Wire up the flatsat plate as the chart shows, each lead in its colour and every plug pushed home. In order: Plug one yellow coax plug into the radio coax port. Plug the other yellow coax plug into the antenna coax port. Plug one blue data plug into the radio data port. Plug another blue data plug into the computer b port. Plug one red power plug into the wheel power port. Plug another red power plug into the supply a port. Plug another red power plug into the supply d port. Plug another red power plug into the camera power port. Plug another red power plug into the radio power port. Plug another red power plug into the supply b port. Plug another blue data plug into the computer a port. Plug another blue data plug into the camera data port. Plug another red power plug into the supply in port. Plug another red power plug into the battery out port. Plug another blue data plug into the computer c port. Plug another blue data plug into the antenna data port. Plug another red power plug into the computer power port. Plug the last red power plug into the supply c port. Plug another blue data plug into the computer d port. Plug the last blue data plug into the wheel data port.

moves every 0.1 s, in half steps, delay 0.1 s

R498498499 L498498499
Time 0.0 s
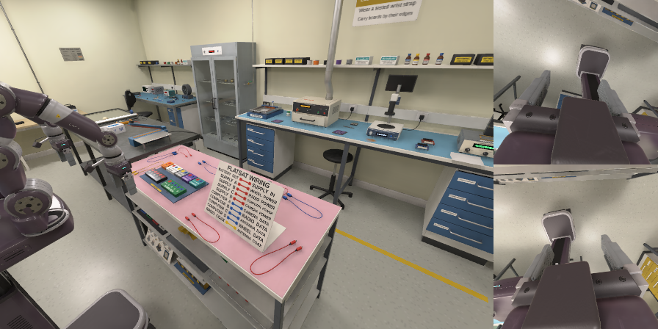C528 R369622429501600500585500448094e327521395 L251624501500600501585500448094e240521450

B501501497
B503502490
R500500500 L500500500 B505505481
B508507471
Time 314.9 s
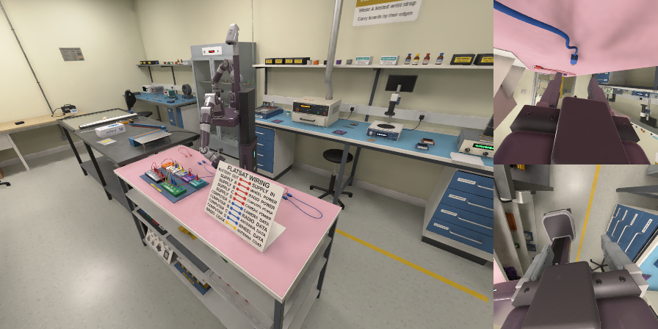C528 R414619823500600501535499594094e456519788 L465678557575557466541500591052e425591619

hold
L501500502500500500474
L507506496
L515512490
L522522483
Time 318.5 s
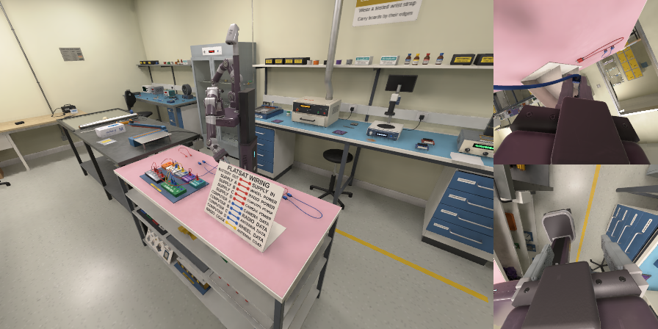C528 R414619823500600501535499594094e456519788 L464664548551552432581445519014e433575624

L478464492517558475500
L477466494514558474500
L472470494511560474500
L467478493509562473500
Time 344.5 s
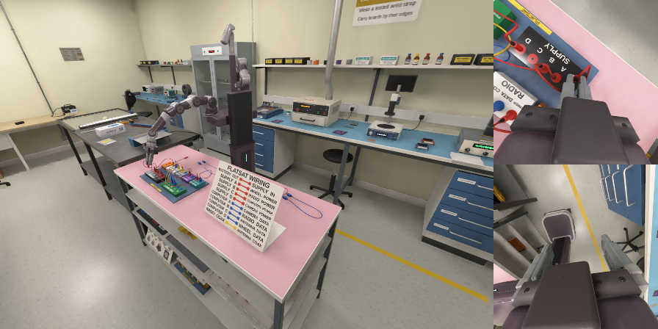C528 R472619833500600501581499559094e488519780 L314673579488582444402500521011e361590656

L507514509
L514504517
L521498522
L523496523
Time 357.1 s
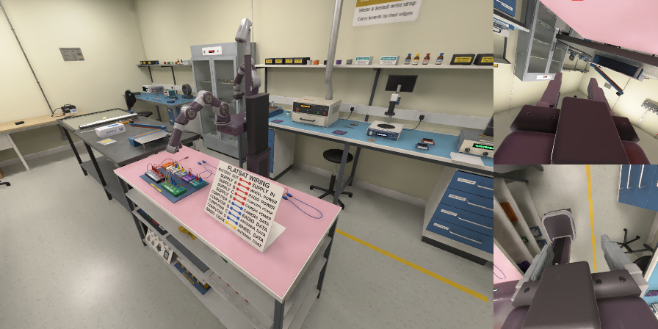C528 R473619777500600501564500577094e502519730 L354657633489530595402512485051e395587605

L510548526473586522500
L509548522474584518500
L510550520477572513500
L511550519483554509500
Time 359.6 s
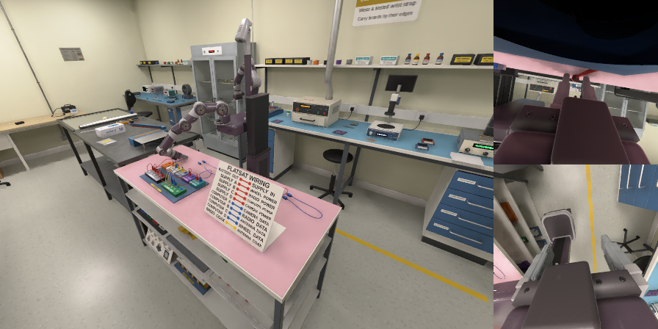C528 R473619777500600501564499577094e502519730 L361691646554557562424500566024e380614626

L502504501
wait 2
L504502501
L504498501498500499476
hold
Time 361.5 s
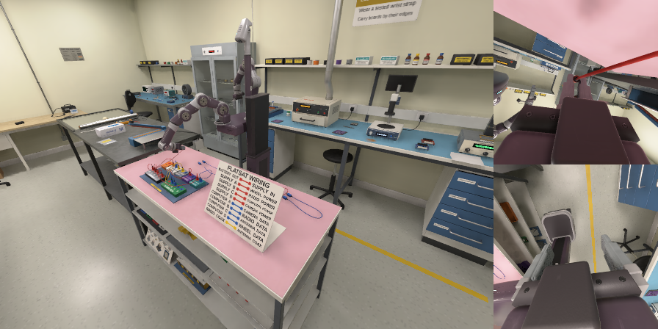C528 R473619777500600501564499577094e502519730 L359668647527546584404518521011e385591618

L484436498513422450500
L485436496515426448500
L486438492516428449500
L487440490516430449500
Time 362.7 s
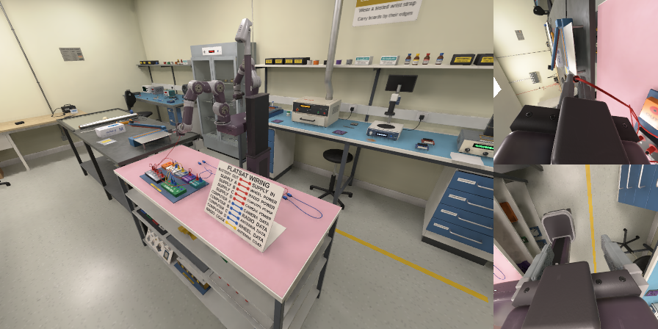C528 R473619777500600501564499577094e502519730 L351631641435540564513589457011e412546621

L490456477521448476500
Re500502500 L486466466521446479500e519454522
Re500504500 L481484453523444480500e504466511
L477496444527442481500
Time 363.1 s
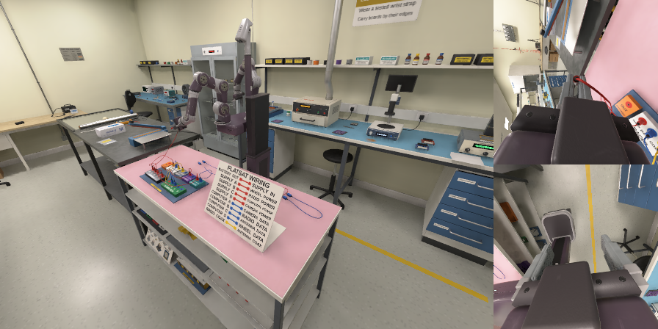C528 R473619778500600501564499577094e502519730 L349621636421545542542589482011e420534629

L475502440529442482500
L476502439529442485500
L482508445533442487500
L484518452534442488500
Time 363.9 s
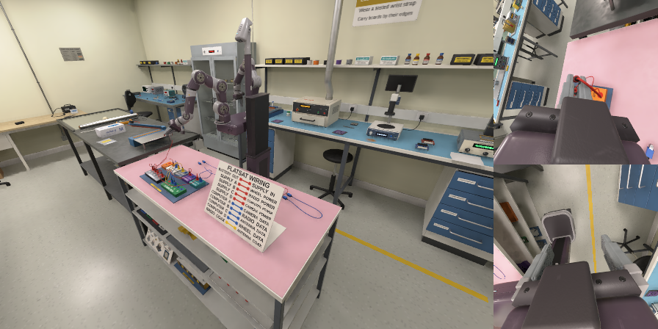C528 R473619777500600501564499577094e502519730 L341628616418557498543564563011e415533631

L501560486538444484500
L503558487535442487500
L501558488536442490500
L501558488535440491500
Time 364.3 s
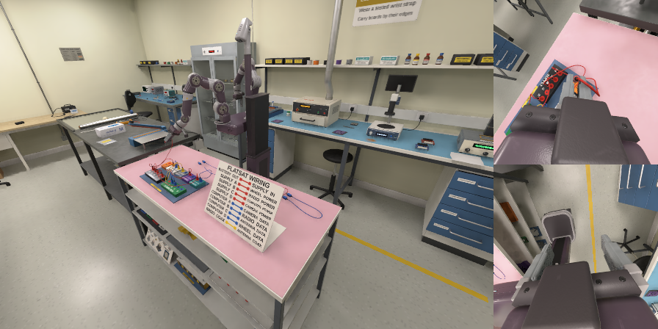C528 R473619777500600501564499577094e502519730 L341641613429569484517538591011e407538632

L503558487532438494500
L504558488531438496500
L503560490528440496500
L503560490524446498500
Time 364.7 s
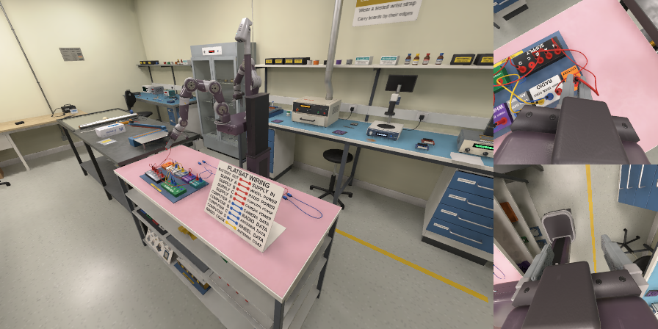C528 R473619777500600501564500577094e502519730 L341654610442577474475513596011e399545633

L502560494517460501500
L502560497512476501500
L503550500504490501500
L503536500
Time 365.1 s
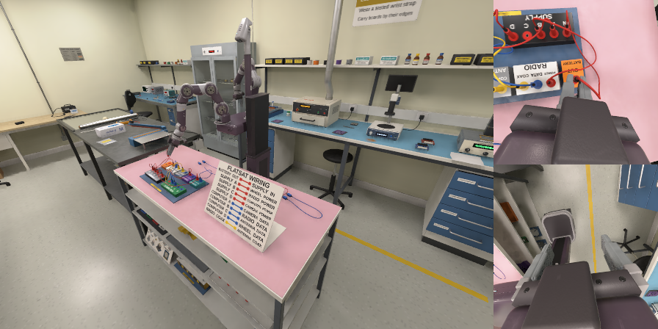C528 R473619777500600501564500577094e502519730 L341667609452582469446500584011e391555633

L504520501
L504508501
hold
hold
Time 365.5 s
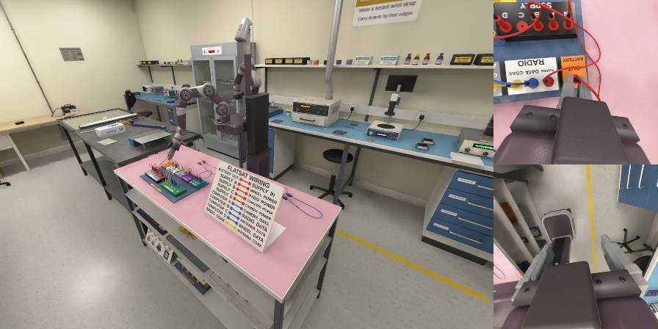C528 R473619777500600501564499577094e502519730 L341673609452582469446500584011e389560632

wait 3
L501498498
L502498497
hold
hold
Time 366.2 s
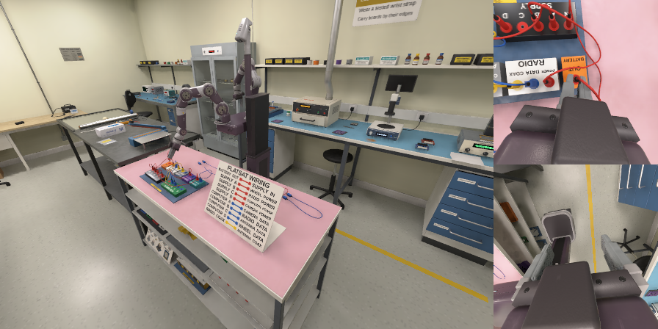C528 R473619777500600501564499577094e502519730 L341673608452582469446500584011e389560632

hold
L500508503
L499518504
L499520504
L500518503
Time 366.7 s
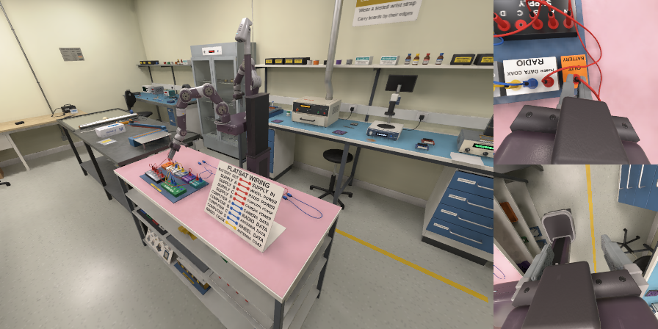C528 R473619777500600501564499577094e502519730 L341675609452582469446500584011e388562632

L502512501
L502508501
L502508501
L503510500
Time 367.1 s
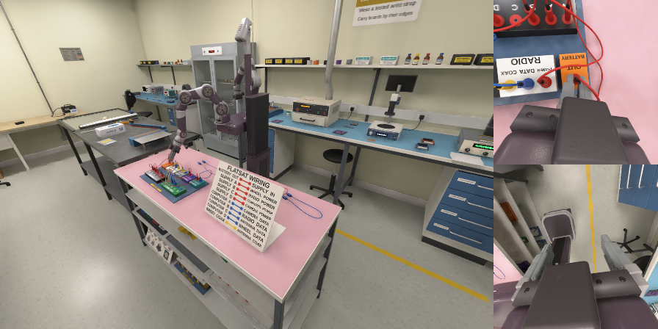C528 R473619777500600501564499577094e502519730 L341679609452582469446500584011e387565632

L503506500
L504504501
hold
hold
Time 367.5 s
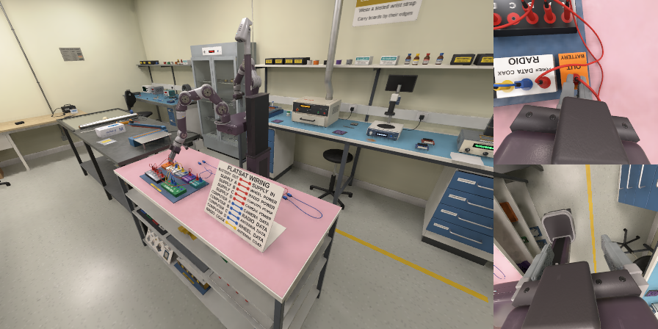C528 R473619777500600501564499577094e502519730 L340680609451581469446500584011e387566632

L504506501
L504512501
L504516501
L504518501
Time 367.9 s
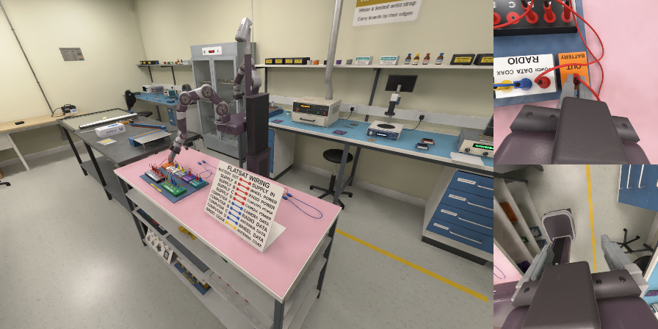C528 R473619778500600501564500577094e502519730 L340680609450581468446500584011e386567632

hold
hold
L504512501
hold
hold
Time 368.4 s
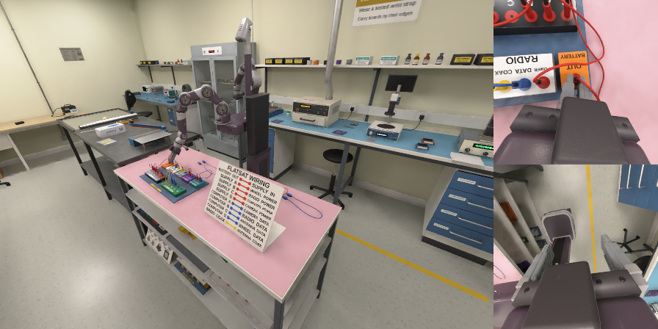C528 R474619778500600501564500577094e502519730 L340681609450581468446500584011e386568632

L504514501
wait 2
L504508501
L504502501502500497514
L504502501502500497513
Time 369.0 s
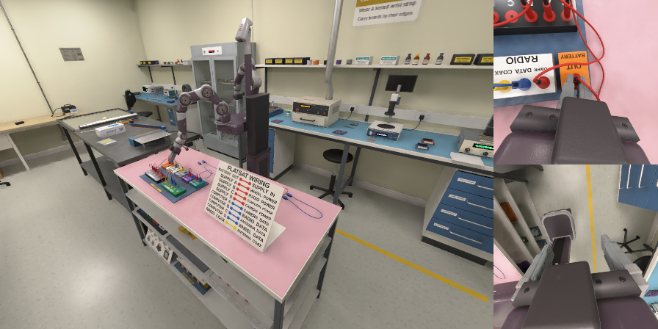C528 R473619777500600501564500577094e502519730 L340681609450581468446500584011e386568632

hold
hold
L504494501
L508488503
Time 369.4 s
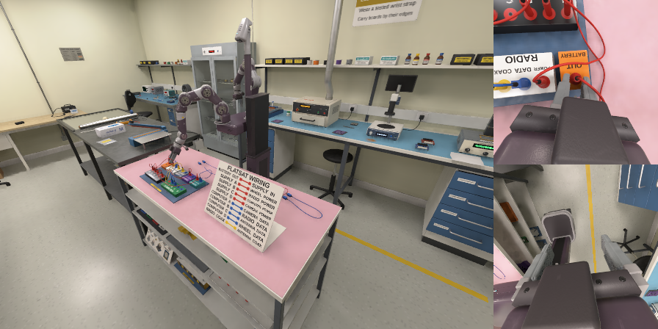C528 R473619777500600501564499577094e502519730 L341682609451582469446500584024e386568632

L512478507
L520464513
L528452519
L534444521
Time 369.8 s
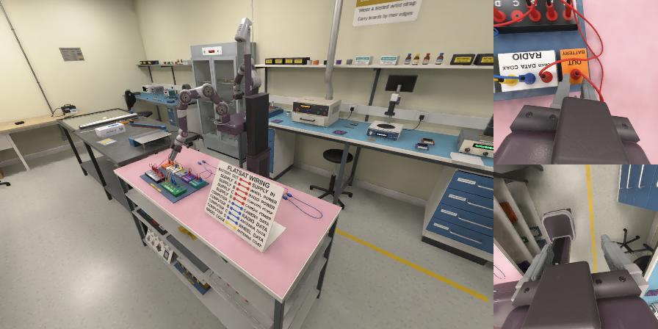C528 R473619777500600501564499577094e502519730 L344676611451582469446500584024e388564633

L536444522
L534446521
L531450519
L525460514
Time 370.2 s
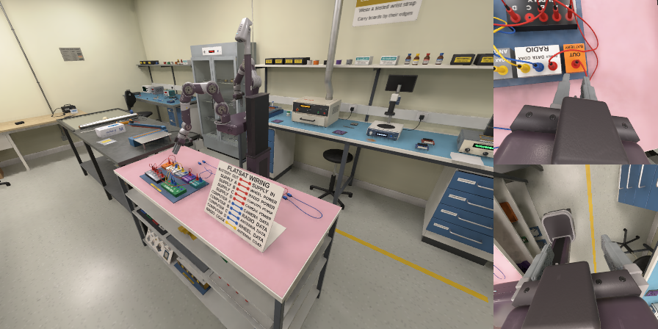C528 R473619777500600501564499577094e502519730 L351665616451582469446499584024e394552637

L515474509
L509488505
hold
hold
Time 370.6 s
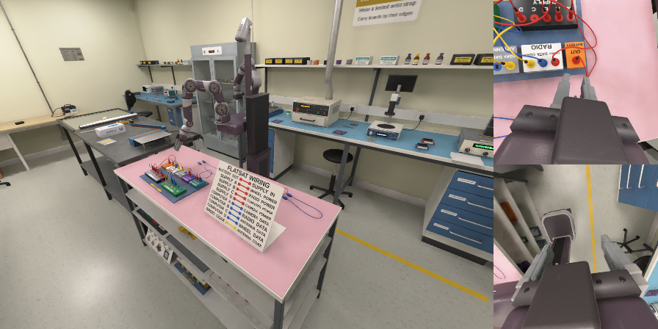C528 R473619777500600501564499577094e502519730 L354660617451582469446500584024e398546639

hold
hold
B499500500
B493500500
B480500500
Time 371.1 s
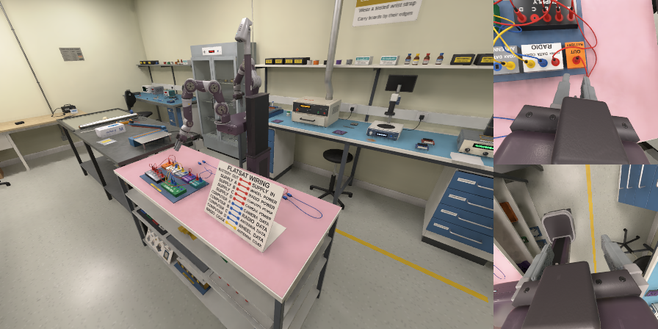C528 R473619777500600501564499577094e502519730 L354660617451582469446500584024e398546639

B466501500
B454501500
B446501500
B440501501
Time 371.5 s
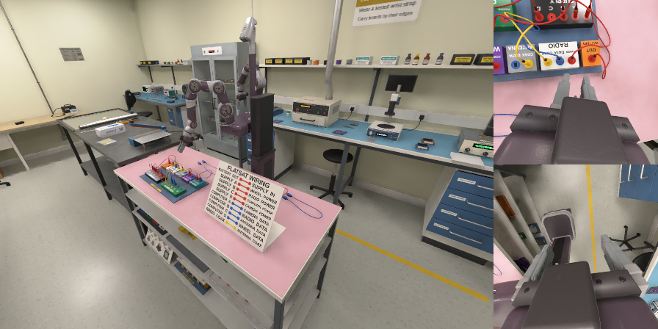C528 R485619767500600501564499577094e512519720 L366660607452582469446500584024e409546630

B438501501
B440501500
B447501500
B456501500
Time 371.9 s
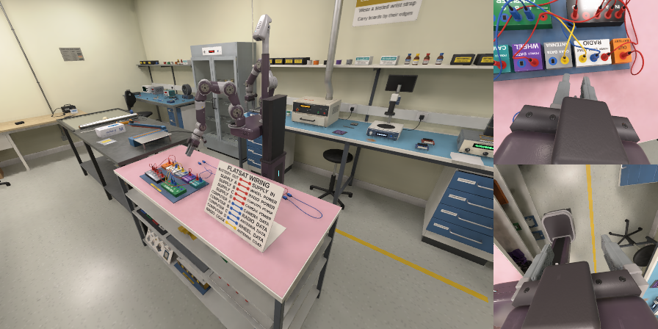C528 R505619750500600501564499577094e531519704 L386660590451582469446499584024e428546613

B467501500
B481500500
hold
hold
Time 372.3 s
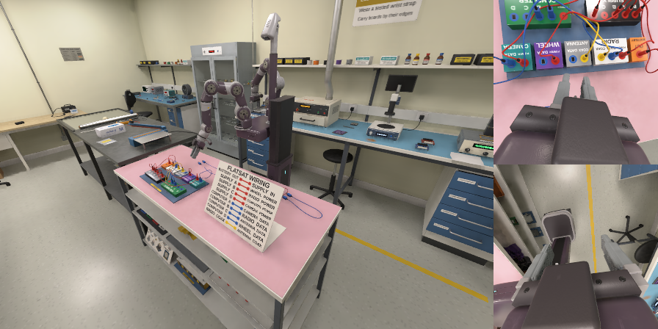C528 R514618741500600501564499577094e542519695 L395660581451582469446499584024e439546604

hold
hold
hold
hold
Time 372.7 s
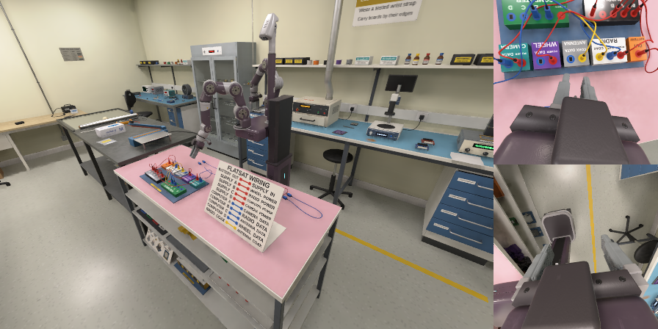C528 R513619743500600500564499577094e542519695 L394660583452582469446500584024e439546604

hold
hold
hold
hold
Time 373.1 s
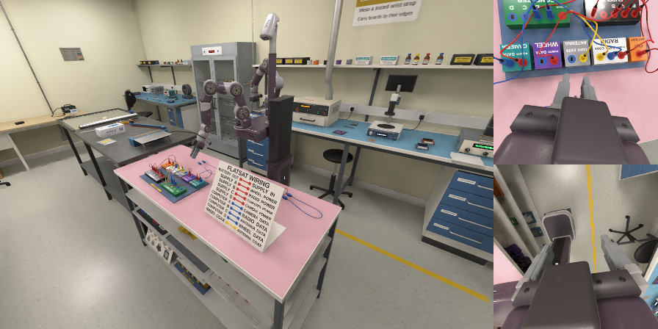C528 R513619743500600501564499577094e542519695 L394660582451582469446500584024e439546604

L505500504505496504527
L507502511511492506500
L511506521521486509500
L514510531531480512500
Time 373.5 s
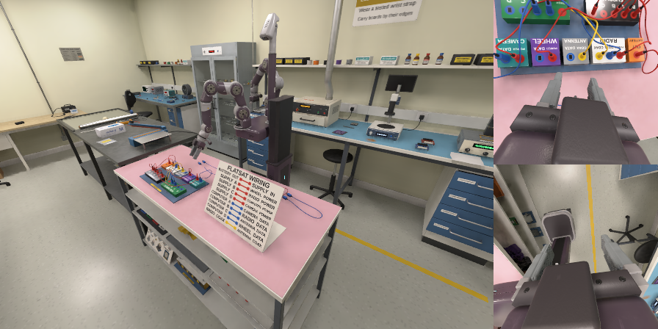C528 R513619743500600501564499577094e542519695 L395661584450582472442493582051e439547604

L517514536540474513500
L519516537549472512500
L521516539555468510500
L519514540559464508500
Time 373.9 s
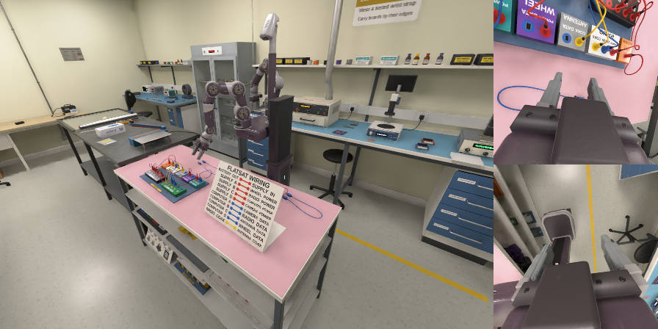C528 R513619743500600501564499577094e542519695 L398664591447584488430465563051e442548603

L519514540565462505500
L520514543568460500500
L520514543571458497500
L520514543575456492500
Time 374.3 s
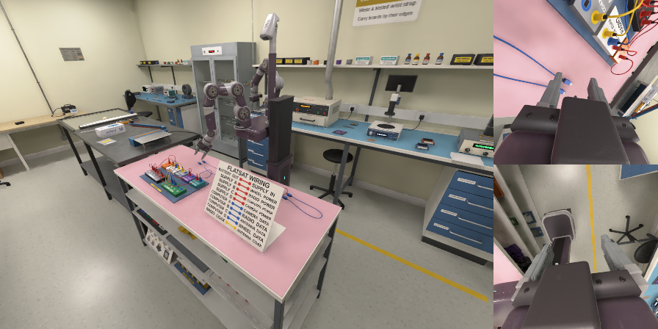C528 R513619743500600501564500577094e542519695 L402668600445583511419444518051e441551597

L520512543580456488500
L521510542581456484500
L521510542582458480500
L520510543581462477500
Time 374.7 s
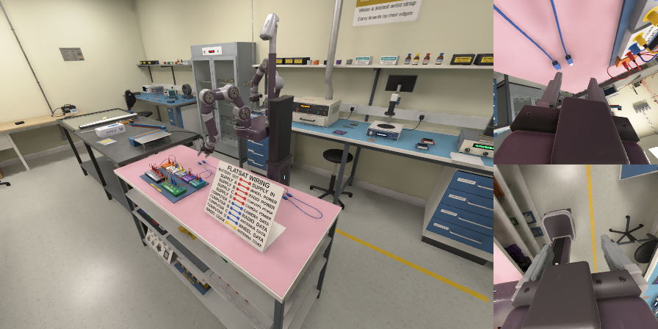C528 R513619743500600500564500577094e542519695 L406670609445574539417459462051e436558586

L515516539573470478500
L510522533557480481500
L503526525534488488500
L498526516516494495500
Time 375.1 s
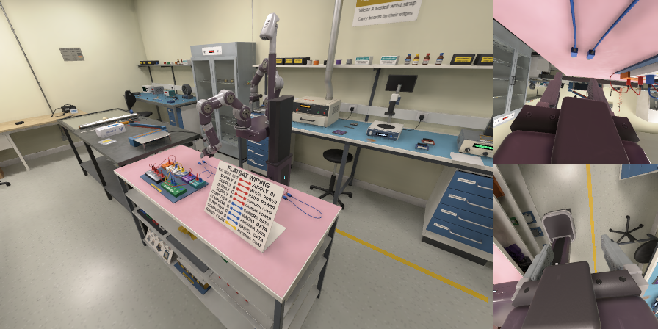C528 R513619742500600501564500577094e542519695 L409675616446559560424497435051e432571576

L498518509
L499508504
L502502501
hold
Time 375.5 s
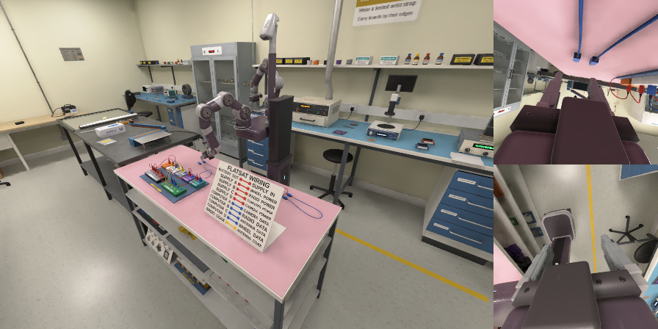C528 R513619743500600501564499577094e542519695 L408679618446557562425500434051e430578575

hold
hold
L497506508500500500475
L492516514
L487528520
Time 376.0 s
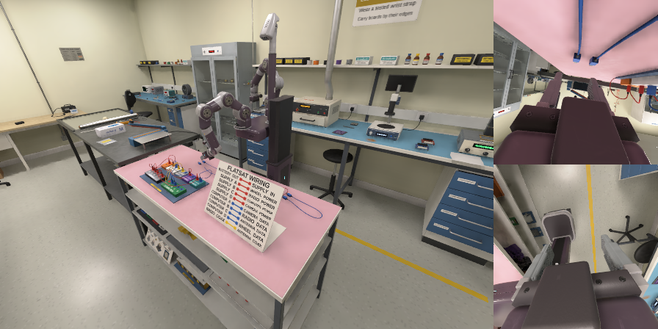C528 R513619742500600501564499577094e542519695 L408679618446557562425500434040e429579576

L484536523497498500500
L487536520
L493532512
L496526505
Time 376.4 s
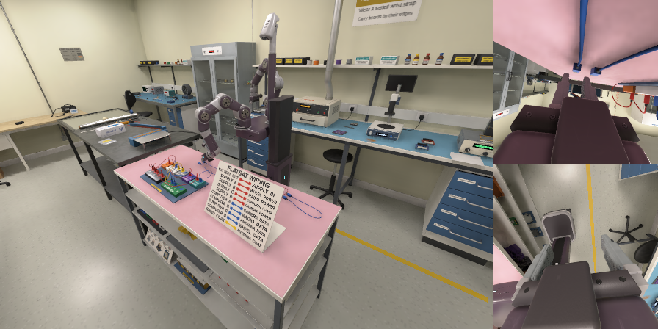C528 R513619743500600501564499577094e542519695 L404686623446558561425500434026e425586581

L499518502
L502512501
L503506500
L503504500
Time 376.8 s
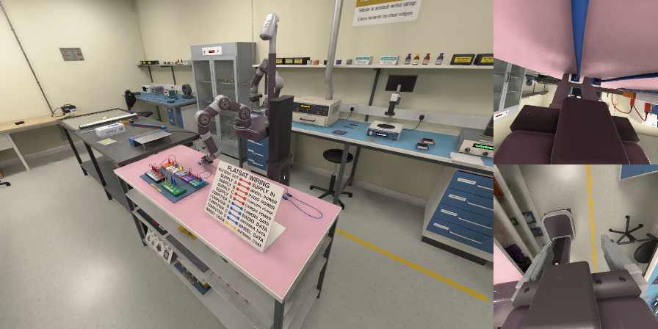C528 R513619742500600501564499577094e542519695 L403691623445557561425499433026e425590582

hold
hold
L503502502
L502498504500500497474
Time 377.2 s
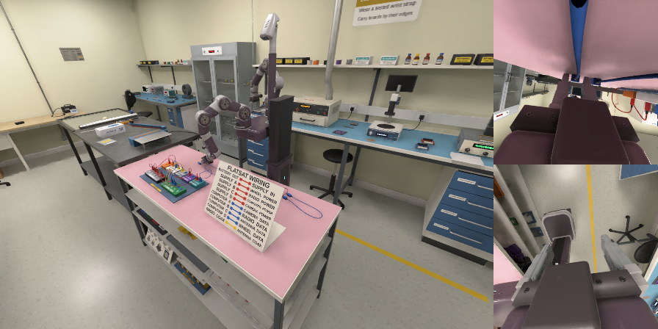C528 R513619743500600501564500577094e542519695 L404691623445557561425499433026e425591582

hold
hold
hold
L502496501
L502488501
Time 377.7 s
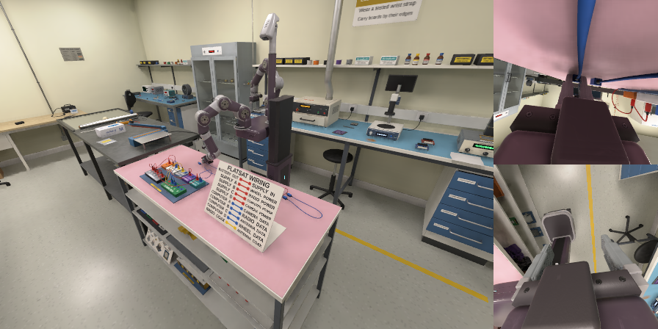C528 R513619743500600501564499577094e542519695 L404691624446558561425500433014e424590583

L502476501
L502460501
L502450501
L502456501
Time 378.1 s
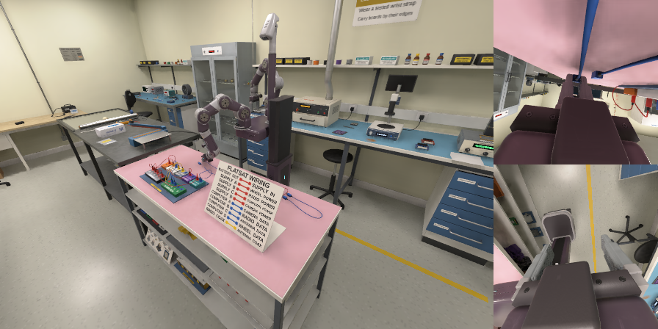C528 R513619742500600501564499577094e542519695 L404686624446558561426500433014e425585583

L502470501
L500484500
hold
hold
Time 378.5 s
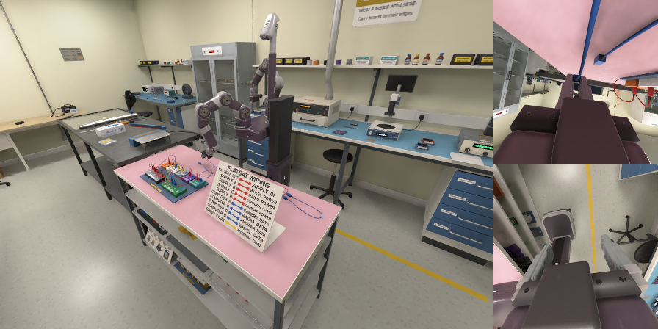C528 R513619743500600501564499577094e542519695 L404679624446558561425500433014e425578583

hold
R502496501 L502496501
R502486501e500486500 L502484501e504488501
R503470500e500470500 L503468500e503472500
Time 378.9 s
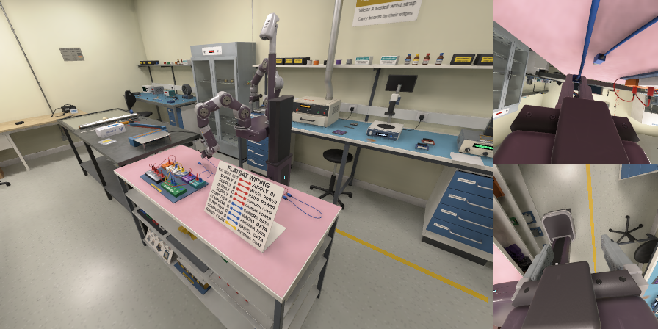C528 R513618743500600501564499577094e542519695 L404679624446558561425500433014e425578583

R503456500e501458498 L503456500e501458498
R503446500e504456495 L503446500e502450501
R502450501e501456498 L502450501e502452501
R503456502e500456500 L502454501e500458500
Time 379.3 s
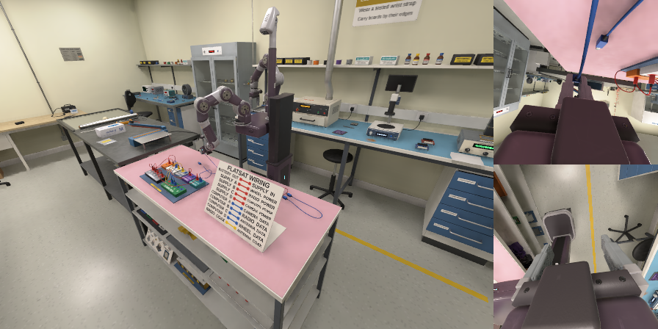C528 R513608742500600501564499577094e543512694 L404669624446558561425500433014e426569584

R502458501e500456500 L502454501e500458500
R502456501e500456500 L502454501e500456500
R502458501e499456502 L502456501e500460500
R503456500e500456500 L502456501e500460500
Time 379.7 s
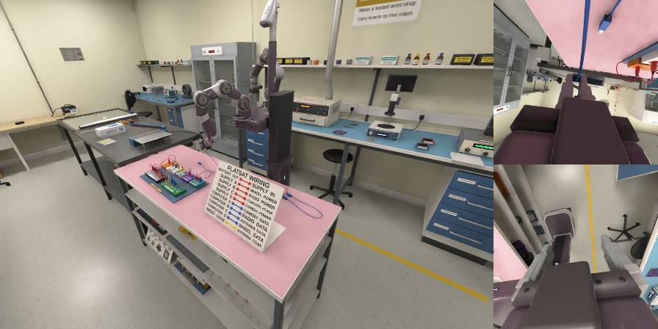C528 R513599743500600501564499577094e543502694 L404660624446558561425500433014e426560584

R503458500e500458500 L502458501e500460500
R502468501e496460505 L503466500e498470499
R502482501e495474506 L503480500e500484497
hold
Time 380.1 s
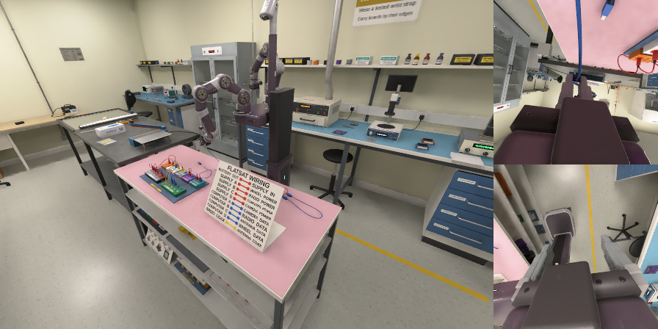C528 R513592743500600501564499577094e542493695 L404652624446558561425500433014e426552584

hold
L502498501
hold
hold
L495498494494502505500
